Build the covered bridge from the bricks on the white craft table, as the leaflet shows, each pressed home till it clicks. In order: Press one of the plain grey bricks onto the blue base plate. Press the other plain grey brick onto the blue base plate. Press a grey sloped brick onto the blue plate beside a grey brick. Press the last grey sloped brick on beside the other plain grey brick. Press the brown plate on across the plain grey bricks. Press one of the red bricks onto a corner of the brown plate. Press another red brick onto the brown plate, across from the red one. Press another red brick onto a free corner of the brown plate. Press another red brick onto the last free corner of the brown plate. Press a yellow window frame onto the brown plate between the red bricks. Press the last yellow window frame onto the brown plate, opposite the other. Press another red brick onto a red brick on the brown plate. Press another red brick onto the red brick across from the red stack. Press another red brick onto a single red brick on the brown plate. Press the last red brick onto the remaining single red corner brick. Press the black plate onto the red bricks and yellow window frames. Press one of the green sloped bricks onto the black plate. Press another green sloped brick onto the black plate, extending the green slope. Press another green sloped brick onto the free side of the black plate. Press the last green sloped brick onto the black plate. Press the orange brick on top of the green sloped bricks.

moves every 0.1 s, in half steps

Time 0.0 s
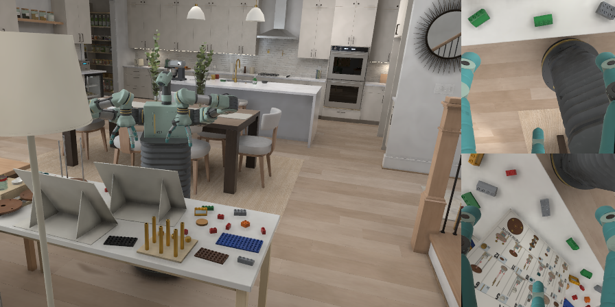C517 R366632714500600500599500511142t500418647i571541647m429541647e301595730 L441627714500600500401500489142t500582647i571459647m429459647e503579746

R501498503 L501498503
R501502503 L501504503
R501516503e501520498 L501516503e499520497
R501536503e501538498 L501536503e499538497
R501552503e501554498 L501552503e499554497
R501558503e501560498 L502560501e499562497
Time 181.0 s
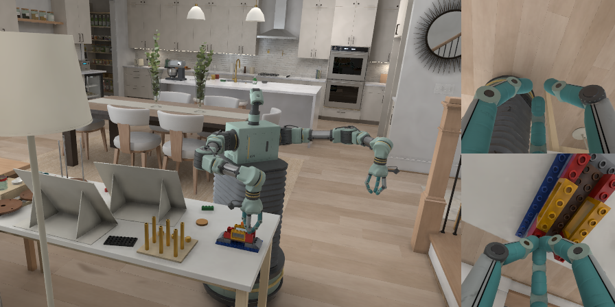C517 R528686585500600499533501595000t500493646i505505646m494505646e474624632 L693670667500600500544500410017t500517646i514492647m485492646e673614735

R499510502
R499506502
R499502502
R499500502
hold
hold
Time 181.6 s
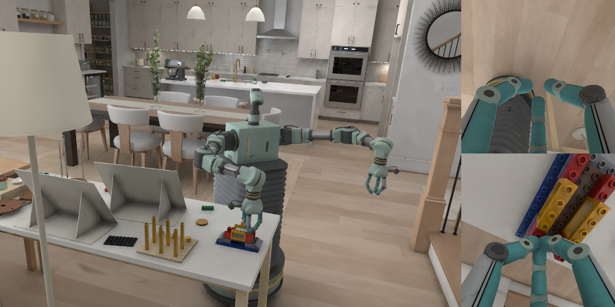C517 R528686585500600499533501595000t500493646i505505646m494505646e474624632 L693670667500600500544500410017t500517646i514492647m485492646e673614735

hold
R498498503t500507496i492494494m508493494 L459502498500494500500
Rt500500498i499498497m502497497 L416510495500486500500
R498496503t500492500i506502500m494502500 L370518490501474498500
R499490502t500490501i509504501m491503501 L342522490501464498500
R496468502t500490501 L326524489500456500500
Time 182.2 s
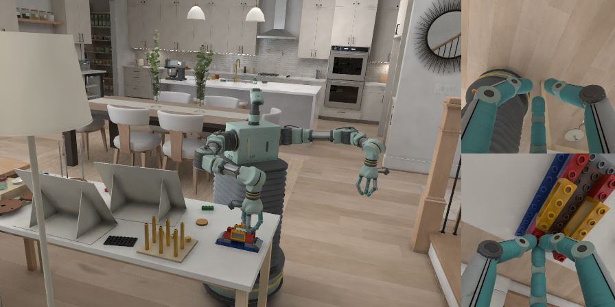C517 R528686585500600500532501595009t500487646i510506646m490506646e474624632 L677673666500600500554500416017t500517646i514492647m485492646e674616736

R491442504501502498500t500495501 L320526488500450500500
R479404508501506498500t500499500 L317526488499444502500
R467372512501510498500m500501500 L317526488499440502500
R455350517500516500500 L317526488499436502500
R448338520500518500500 L317526488500434500500
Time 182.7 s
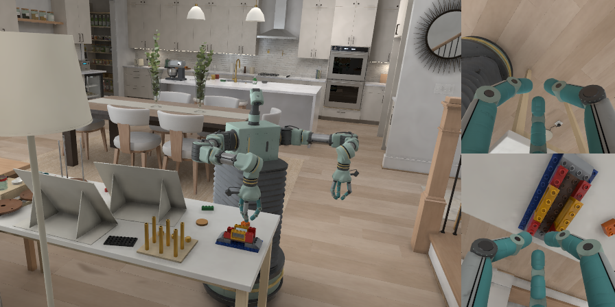C517 R523669586500600500537500593018t500483647i515509647m485508647e470614634 L642678663501600500580499440017t500517646i514492647m485492646e671622727

R445336520500522500500 L317526488500434500500
R444334519500522500500 L317526488500434500500
R444334519502522501500 L317526488499434502500
R445338520502520501500 L317526488501436503500
R452354520500516500500 L318526487499438502500
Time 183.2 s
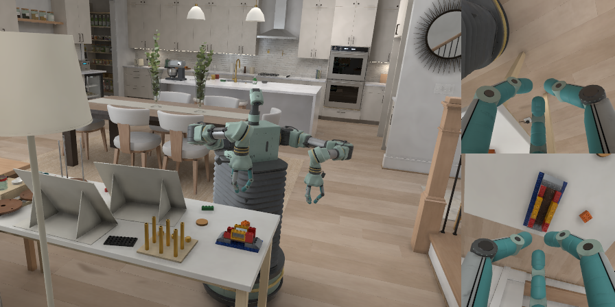C517 R513638589500600500549500587018t500483647i515509647m486509647e466595640 L607684660501600500598499479017t500517646i514492647m485492646e657630708

R458378519500512500500 L320526488499442502500
R473418514500508500500 L320526488499446502500
R485454509 L322526487499452502500e365556415
L338524489499460502500
L362520492499470502500
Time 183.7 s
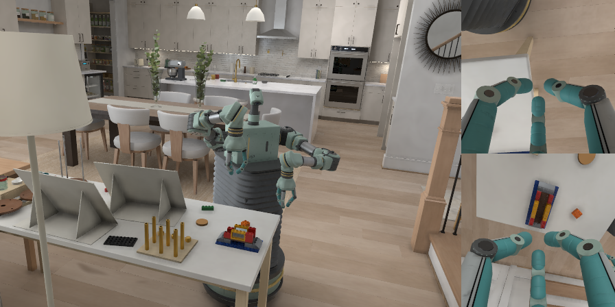C517 R507622591501600500554500584018t500483647i515509647m486509647e466586644 L573689657500600500599500514017t500517646i514492647m485492646e633640689

L406512496500480500500
hold
hold
hold
L501498503499500502500
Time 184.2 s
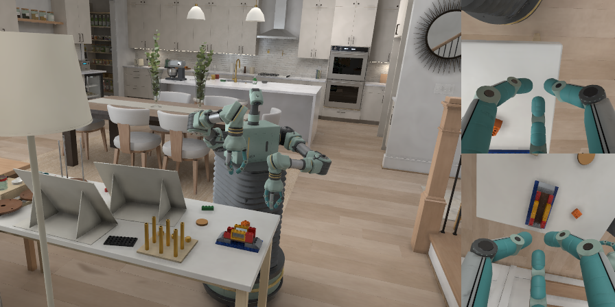C517 R507622591500600500554500584018t500483647i515509647m486509647e466586644 L561691656501600501597499522017t500517646i514492647m485492646e623642685

hold
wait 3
L502498501
R504496505
hold
hold
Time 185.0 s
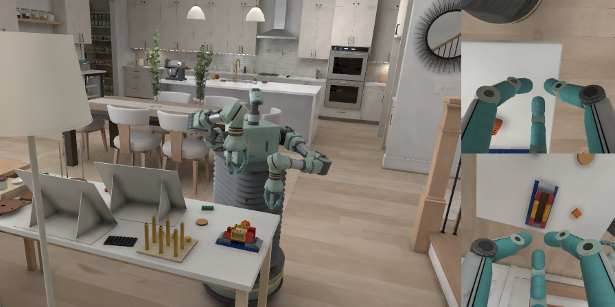C517 R507622591500600500554500584018t500483647i515509647m486509647e466586644 L561691656500600500598500522017t500517646i514492647m485492646e623643685

hold
hold
B498498497
B494491488
L501496503 B487480474
B479469461
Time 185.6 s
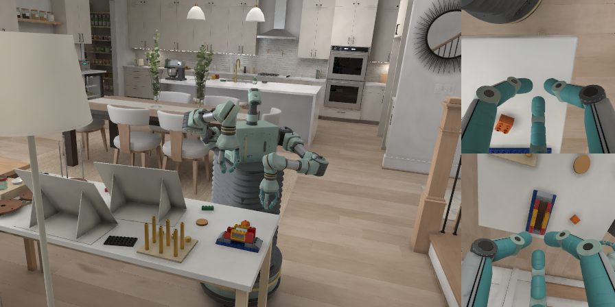C517 R495621594499600500558500581018t500483647i515509647m486509647e458585647 L551691655499600500598501517017t500517646i514492647m485492646e617643683

R483500504 B472460449
B467453439
B463449432
B460447429
B459446428
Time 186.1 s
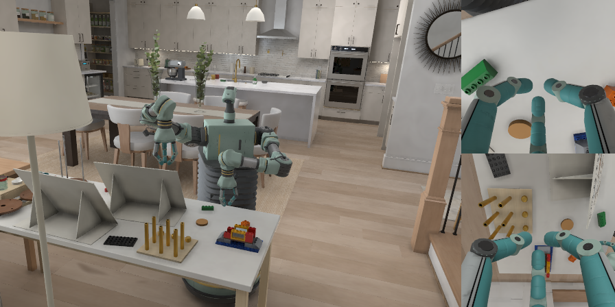C517 R427622615501600500575499566018t500483647i515509647m486509647e407586674 L497691662500600500600500494017t500517646i514492647m485492646e571642674

B461447430
B464451434
B468456442
B474463452
B481472464
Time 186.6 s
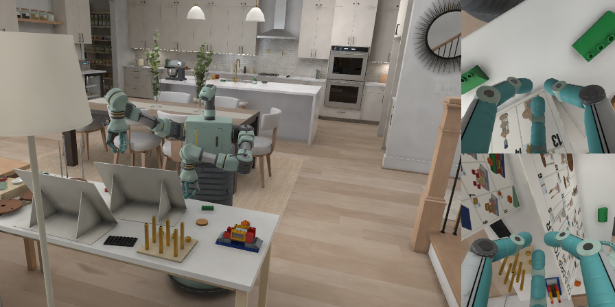C517 R372622648501600500587499549018t500483647i515509647m486509647e364585711 L450691679501600500596500474017t500517646i514492647m485492646e523643675

B488483477
B495492489
B501493492
B504485484
B504473471
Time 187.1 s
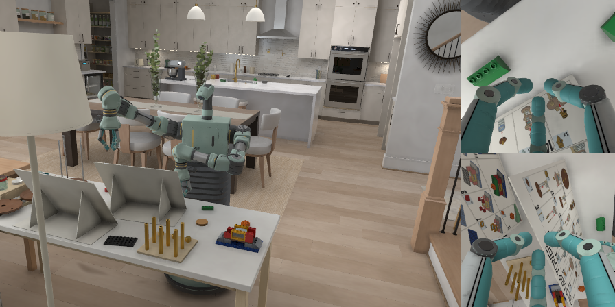C517 R361621654499600500590500544018t500483647i515509647m486509647e354586720 L440691681499600501595501468017t500517646i514492647m485492646e510643675

B504462460
B505452450
B506445443
B506440438
B506438435
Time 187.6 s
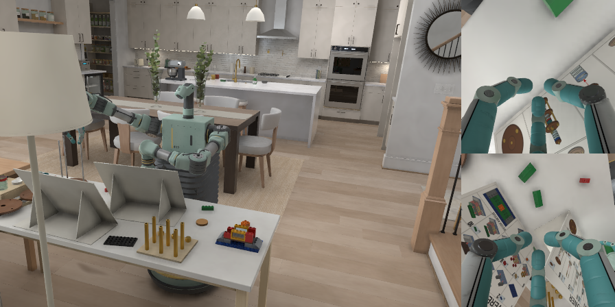C517 R310622680500600500597500525018t500483647i515509647m486509647e319586744 L393691691500600500587500450017t500517646i514492647m485492646e465642670

B506437433
B506438434
B506442438
B506447444
B505455452
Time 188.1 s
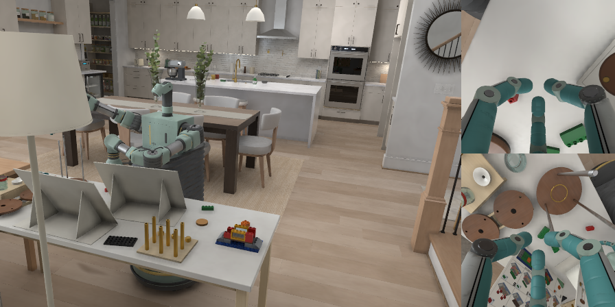C517 R261622719501600500600499503018t500483647i515509647m486509647e284586780 L345691711501600500574500432017t500517646i514492647m485492646e410642675

B504464461
B503474472
B502485484
hold
hold
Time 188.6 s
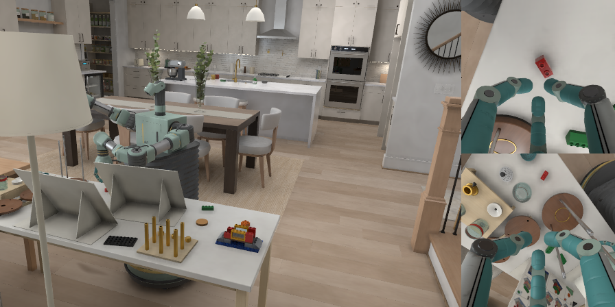C517 R248622734501600500600499496018t500483647i515509647m486509647e273585796 L331691720500600500569500427017t500517646i514492647m485492646e389643681

hold
hold
hold
hold
hold
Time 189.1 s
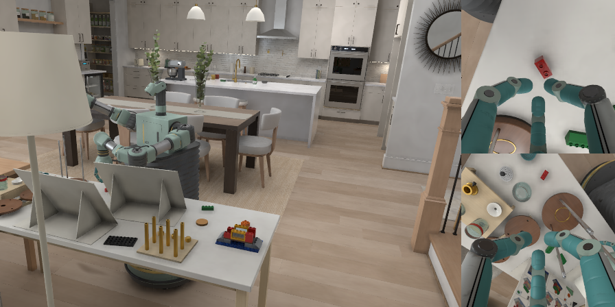C517 R248622733501600500600499496018t500483647i515509647m486509647e273586796 L331691720500600500569500427017t500517646i514492647m485492646e389642681

hold
hold
R504496500
hold
hold
L511514502
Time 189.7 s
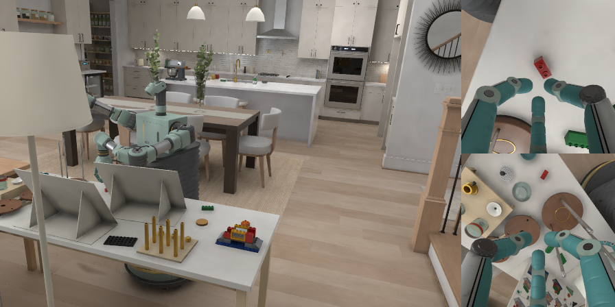C517 R249622733500600500600500496018t500483647i515509647m486509647e273586796 L331691720500600500569500427017t500517646i514492647m485492646e389642681

L518530502
L518544502
L513542501
L507530500
L504516500
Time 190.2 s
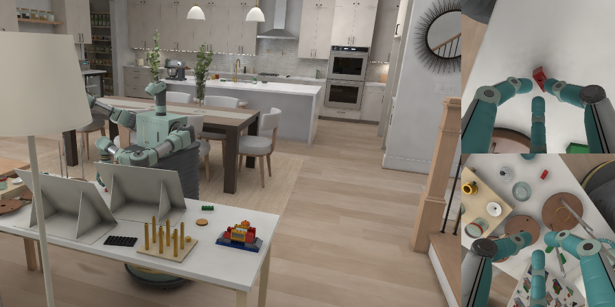C517 R249622733500600500600500496018t500483647i515509647m486509647e273586796 L334698720500600500569500427017t500517646i514492647m485492646e391648681

hold
hold
hold
hold
Lt500496500i495503500m504502500
hold
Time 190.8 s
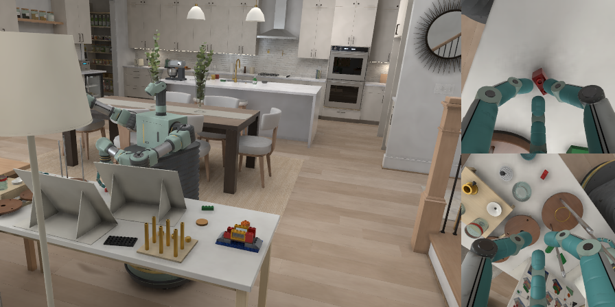C517 R249622733500600500600500496018t500483647i515509647m486509647e273586796 L334699720500600500569500427016t500516646i514492647m486492646e391648681

Lt500496500m504502500
Lt500496500i495503499m504502500
Lt500496500i495503499m504502500
Lt500496500i496503500m504502500
Lt500496500i496502500m504502500
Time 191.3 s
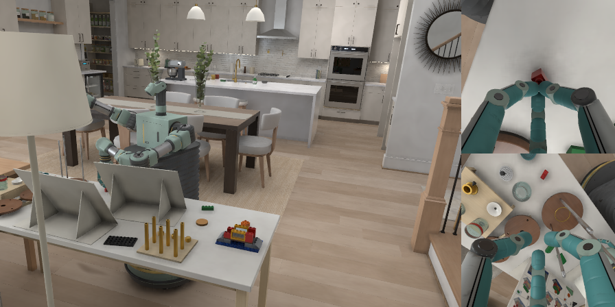C517 R249622733500600500600500496018t500483647i515509647m486509647e273586796 L334699720500600500569500427001t500509646i507496647m492495647e391648681

Lt500496500m504503500
Lt500495500m504502500
Lt500496498i494504497m505503497
Lt500492496i489507494m510506494
Lt500489494i486509491m514508491
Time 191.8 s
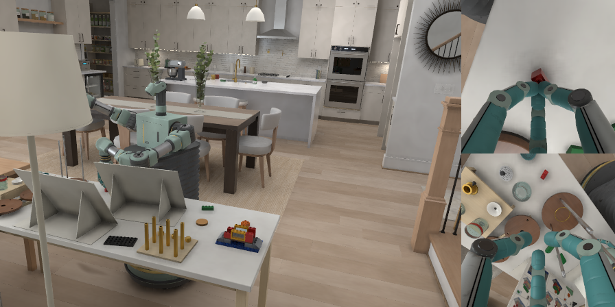C517 R249622733500600500600500496018t500483647i515509647m486509647e273586796 L334699720500600500569500427000t500508647i505497647m494496647e391648681

Li486509491
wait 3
R502500515 L502490501
R498508541 L502474501
R495532562500502500500 L502452501
R494570571 L502428501
R495610565502504501500 L502416501
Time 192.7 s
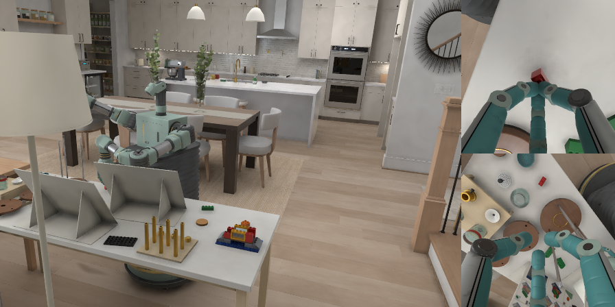C517 R248624739500600500600500496018t500483647i515509647m486509647e270589804 L334695720500600500569500427000t500508647i505497647m494496647e390644680

R496640552502504501500 L503414499
R498656541502504501500 L503430499
R500662535500504500500 L504454500
R502664532500506500500 L503476502
R501666529
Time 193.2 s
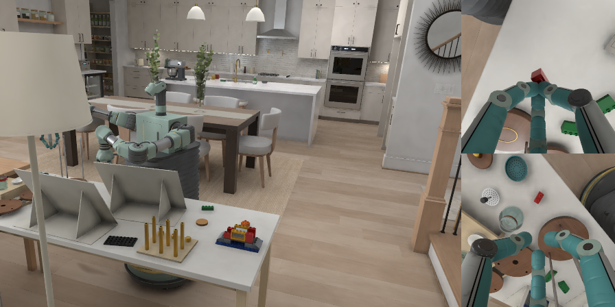C517 R246656749500600501600500493018t500483647i515509647m486509647e263608816 L334682720500600500569500427000t500508647i505497647m494496647e389636679

R501662529498506499500
R500656526
R501638522
R502614515
R503580511
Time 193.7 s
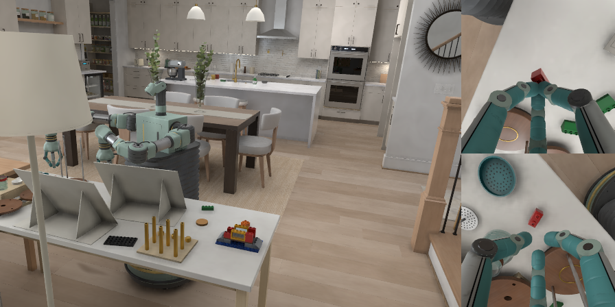C517 R246685753500600500600500490018t500483647i515509647m486509647e262622822 L334681720500600500569500427000t500508647i505497647m494496647e389636679

R503546507
hold
hold
hold
hold
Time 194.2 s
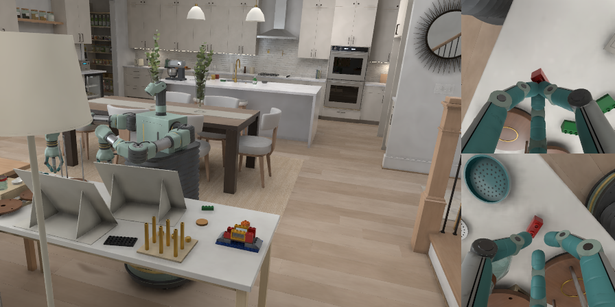C517 R246691754500600500600500490018t500483647i515509647m486509647e262625823 L334681720500600500569500427000t500508647i505497647m494496647e389636679

R503514499
R504530498501502503500
R504540498
R504538498
R503526499
